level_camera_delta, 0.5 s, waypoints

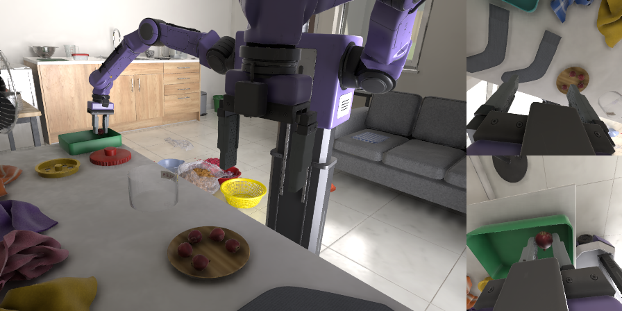R -554 402 1325, -8 99 -8, 72 12 68, 31. L 43 160 386, 0 100 0, -81 0 59, 94. Base. Camera 1234, 2 35 94, 100 -5 0

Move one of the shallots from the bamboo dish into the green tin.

R500525501500501500497 L500500499 B500500500
